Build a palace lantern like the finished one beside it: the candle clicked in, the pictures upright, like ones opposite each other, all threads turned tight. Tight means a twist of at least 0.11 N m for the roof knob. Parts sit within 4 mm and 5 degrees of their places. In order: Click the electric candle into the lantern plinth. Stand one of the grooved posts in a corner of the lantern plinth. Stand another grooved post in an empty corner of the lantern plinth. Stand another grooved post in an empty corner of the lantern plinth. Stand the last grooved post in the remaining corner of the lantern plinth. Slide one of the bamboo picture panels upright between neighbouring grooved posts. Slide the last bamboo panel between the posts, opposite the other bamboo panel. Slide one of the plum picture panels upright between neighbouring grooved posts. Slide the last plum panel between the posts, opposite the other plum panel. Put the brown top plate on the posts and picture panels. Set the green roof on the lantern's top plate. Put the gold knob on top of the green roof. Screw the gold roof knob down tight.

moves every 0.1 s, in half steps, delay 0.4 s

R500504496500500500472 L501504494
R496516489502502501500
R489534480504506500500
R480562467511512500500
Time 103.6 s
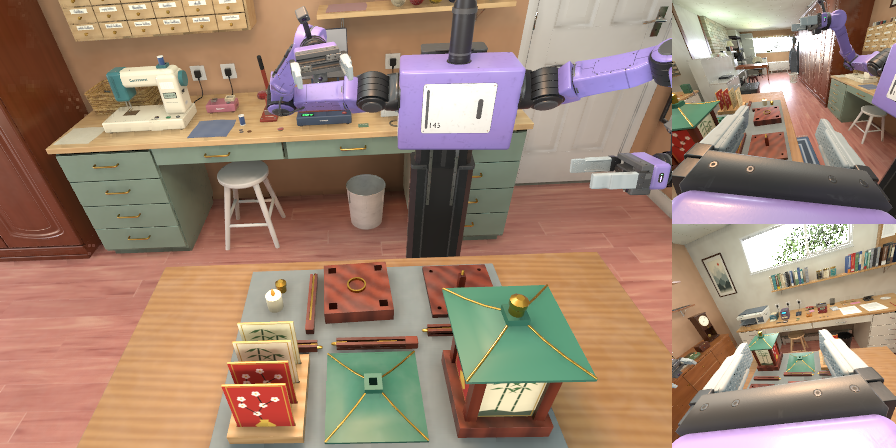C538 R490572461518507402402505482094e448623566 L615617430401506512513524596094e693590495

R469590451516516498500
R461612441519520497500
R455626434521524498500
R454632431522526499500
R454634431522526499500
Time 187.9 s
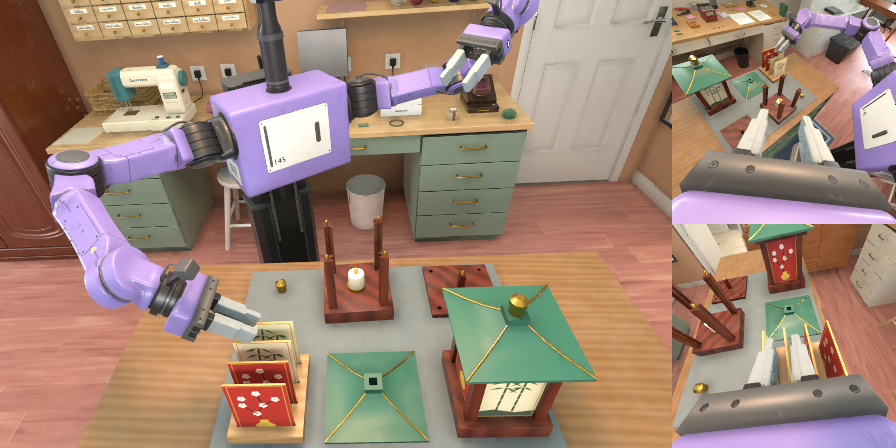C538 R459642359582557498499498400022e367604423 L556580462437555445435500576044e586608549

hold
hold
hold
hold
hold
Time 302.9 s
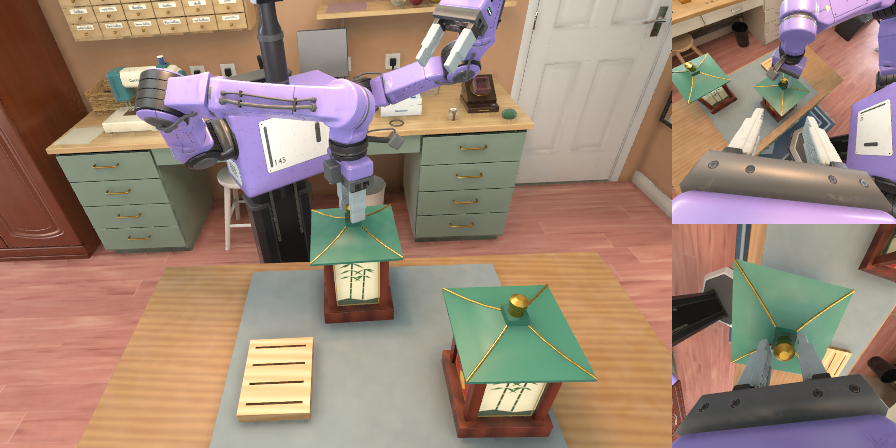C538 R500624415500600500568500426038e421570428 L542566450446571454435500576056e579592527

R504502495500412500500
hold
R503502497
hold
hold
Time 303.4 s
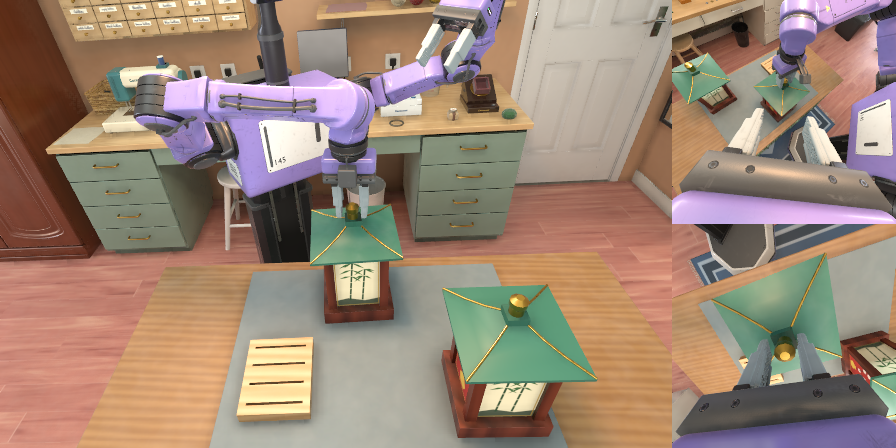C538 R500624415500600500600500509038e421572426 L542566450446571454435500576056e579592527

hold
R503500497502500501481
hold
hold
hold
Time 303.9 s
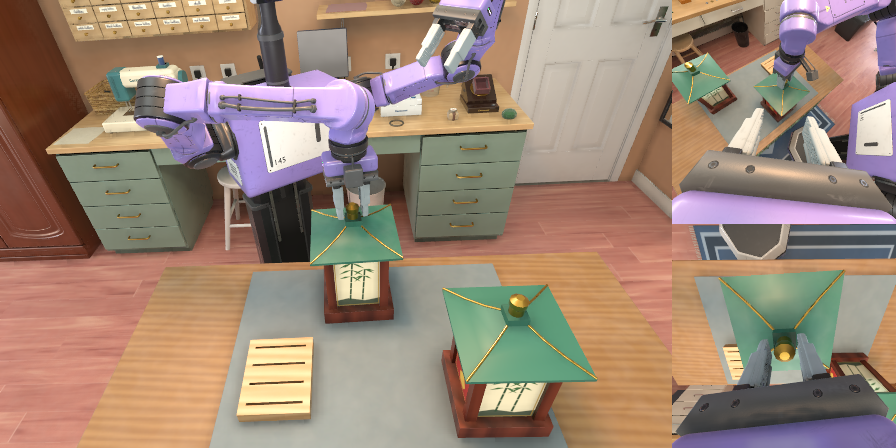C538 R500625415500600500599500516038e420572426 L542566450446571454435500576056e579592527

R502500496500500500492
hold
R502502496500524500500
R502502496500568500500
R503502497500610500500e479476517
R503502497500636500500
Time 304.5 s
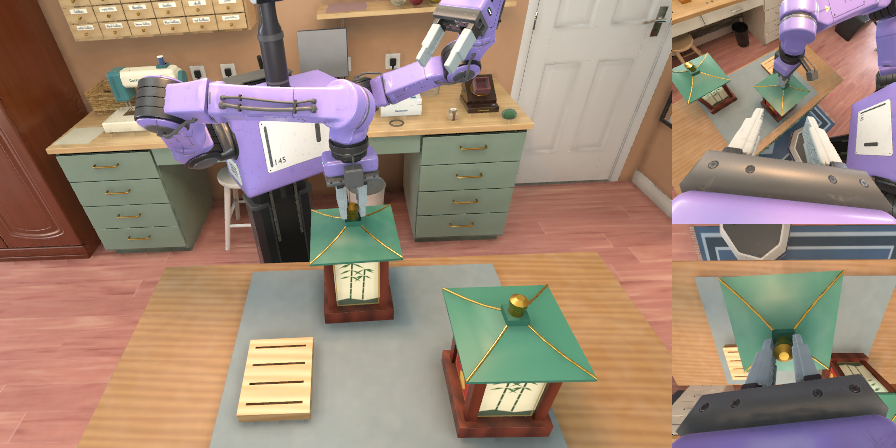C538 R500625415500600500599500516026e421572426 L542566450446571454435500576056e579592527

R503502497500648500500
R502502496500652500500
R502502496500654500500
R502502495500654500500
R502502495500654500500e479472521
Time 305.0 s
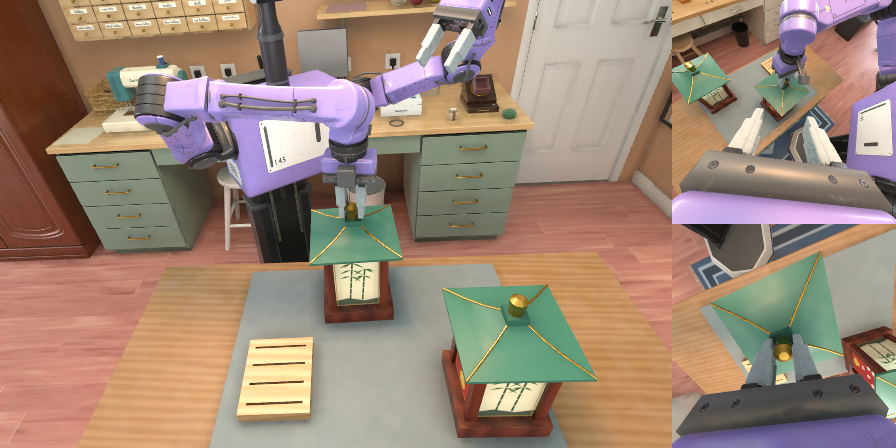C538 R500625415500600500590500456026e421571427 L542566450446571454435500576056e579592527

R502502496500654500500
R502502496500656500500
R502502496500656500500
R503502497500656500500
R504502495500654500500e481468529
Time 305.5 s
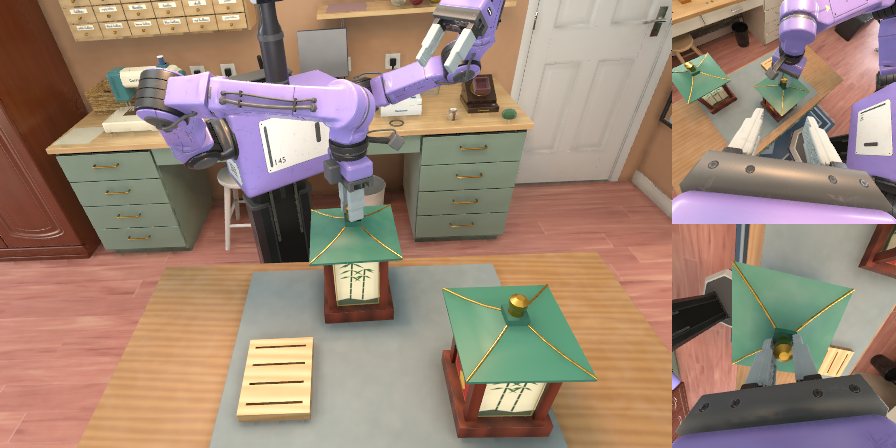C538 R500625415500600500511500401026e421569429 L542566450446571454435500576056e579592527

R504502495500654500500
R503502497500654500500
R502502496500654500500
R502502496500654500500
R502502496500654500500
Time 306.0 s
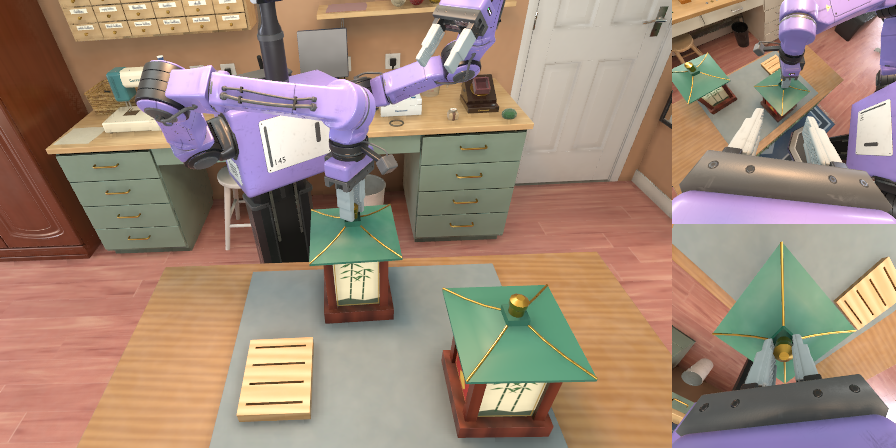C538 R500625415500600500429500430026e422566432 L542566450446571454435500576056e579592527

R502502495500656500500e483464538
R502502495500656500500
R504502495500656500500
R503502497500654500500
R502502496500654500500
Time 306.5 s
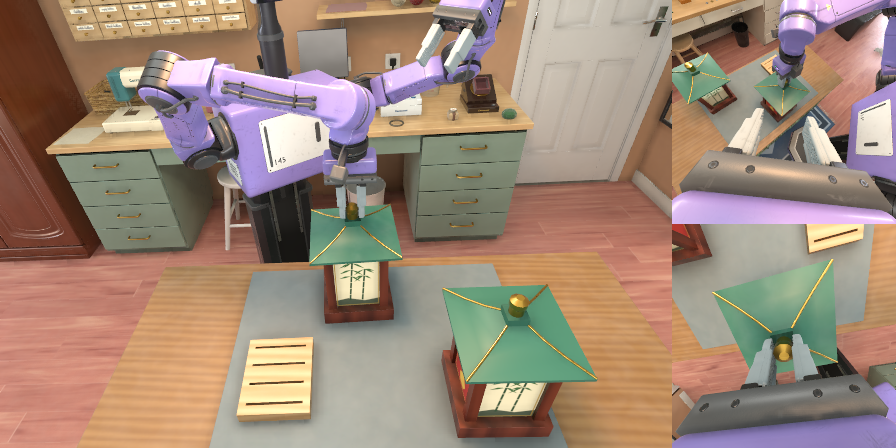C538 R500625415500600500405500532026e423564435 L542566450446571454435500576056e579592527

R502502496500654500500
R502502495500654500500e493462556
R504502495500656500500
R502502495500656500500
R502502495499632502500e499462565
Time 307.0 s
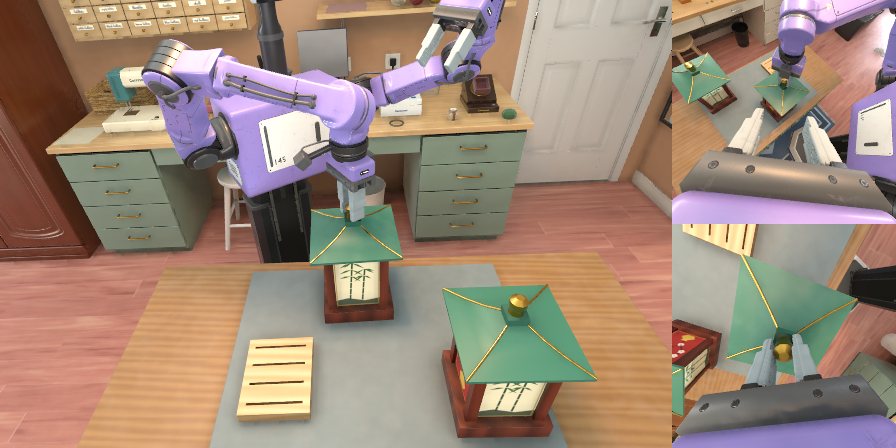C538 R500625415500600500476500597026e425560440 L542566450446571454435500576056e579592527

R502502495500590500500
hold
hold
hold
hold
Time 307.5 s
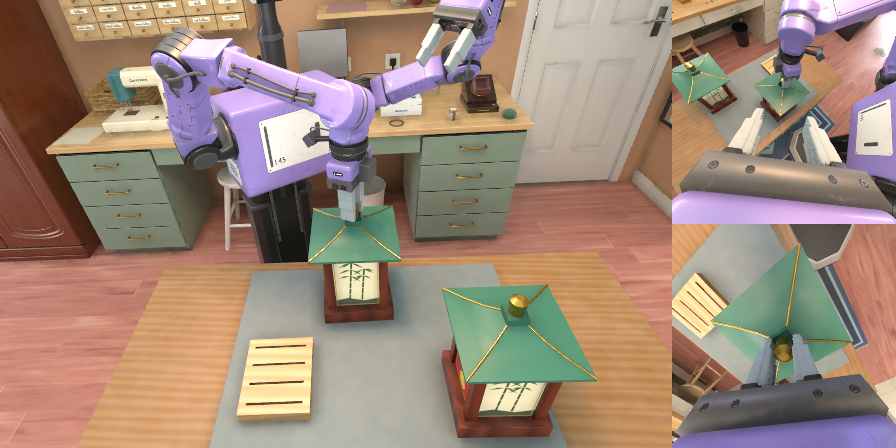C538 R500625415500600500562500579026e429557447 L542566451446571454435500576056e579592527

hold
R502502495500502500530
hold
hold
hold
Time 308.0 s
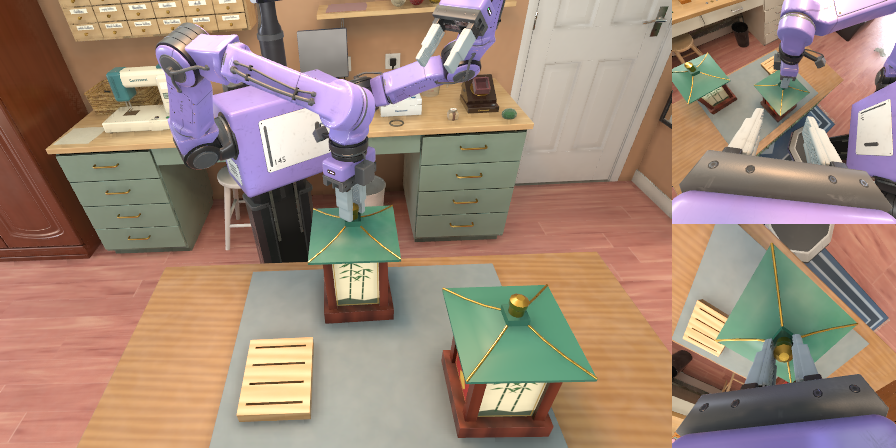C538 R500625415500600500568500574026e430556448 L542566450446571454435500576056e579592527

R503500497
hold
R503494497
R503482497
R501466498
R498450499500498500500
R489442506500492500500
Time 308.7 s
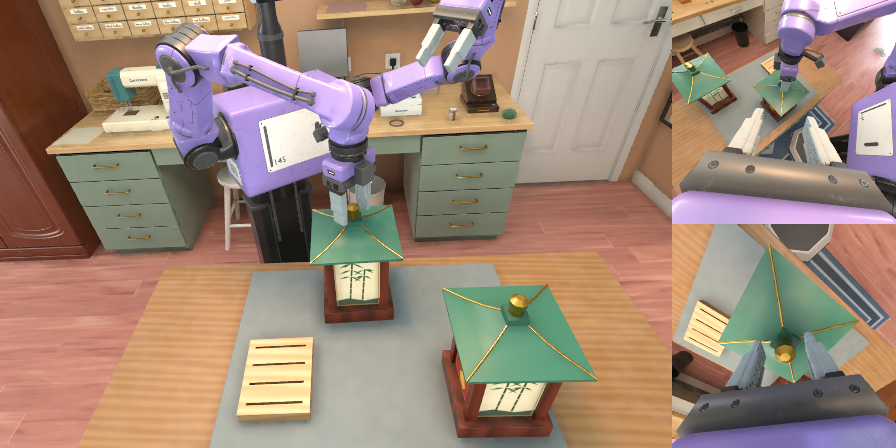C538 R500625415500600500568500573056e430556448 L542566450446571454435500576056e579592527

R475442517500484500500
R457452531502474501500
R439464543502464501500
R429474551501458503500
R423478555499454502500e376474537
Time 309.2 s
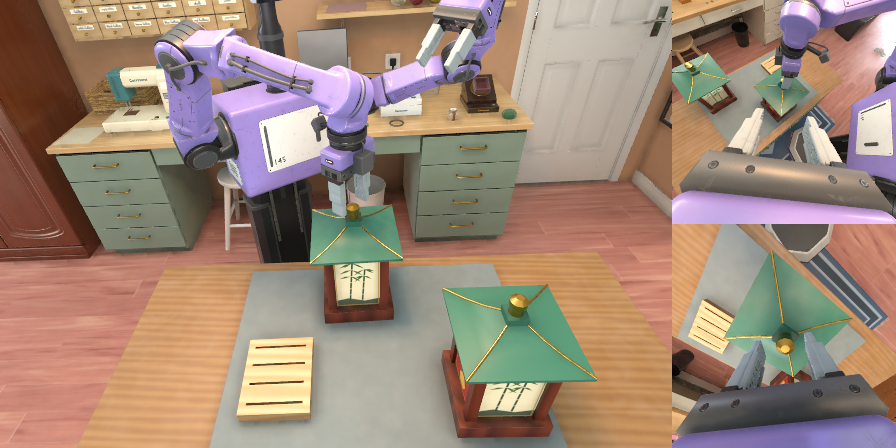C538 R499617416500600499567500574056e427555450 L542566450446571454435500576056e579592527

R422480557499454502500e368488520
R422482557500454500500e363500507
R429484551502458501500e373510496
R440488541502464501500e391514495
R456492529502474501500e416514497
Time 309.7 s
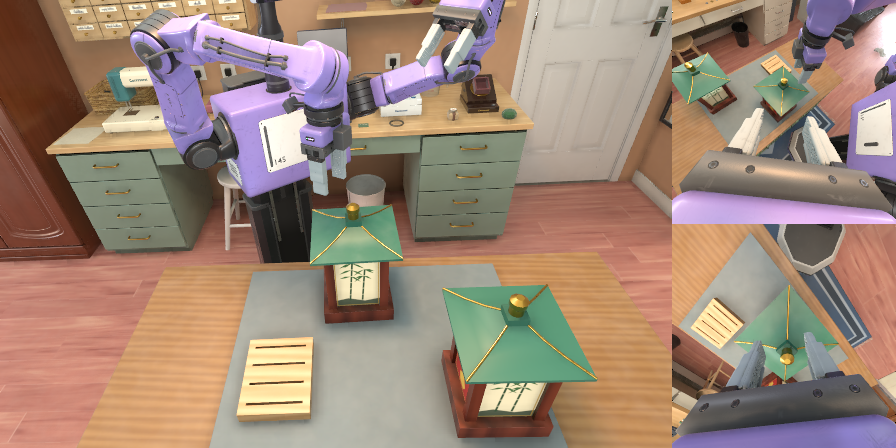C538 R487610425500600499547501588056e412550454 L542566450446571454435500576056e579592527

Re441508504
hold
R500500500
hold
hold
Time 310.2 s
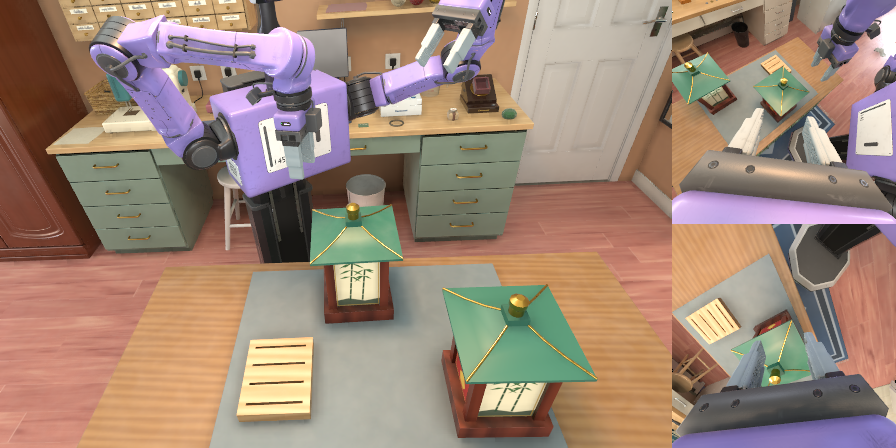C538 R475608434500600499525500597056e396553450 L542566450446571454435500576056e579592527

hold
hold
hold
hold
hold
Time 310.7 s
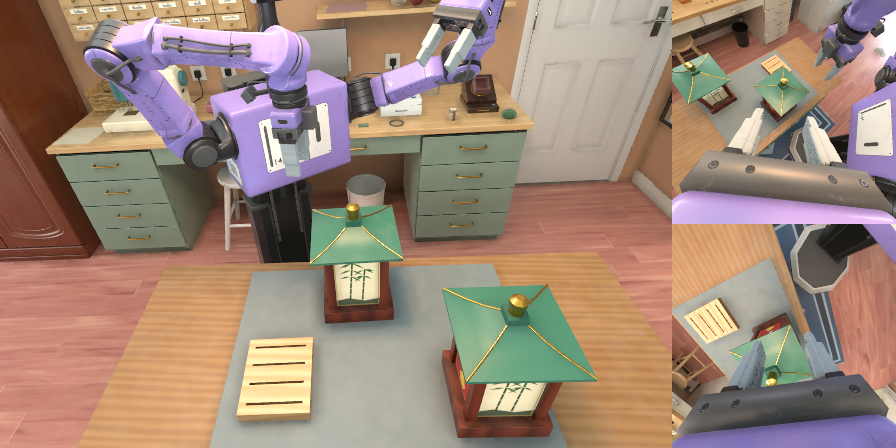C538 R474607434500600500523500597056e396553450 L542566450446571454435500576056e579592527

hold
hold
hold
hold
hold
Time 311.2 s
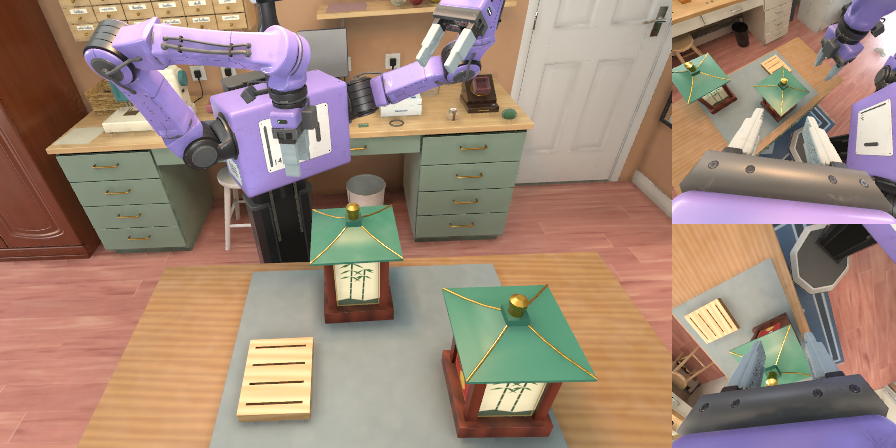C538 R474607434500600500523500597056e396553450 L542566450446571454435500576056e579592527

done
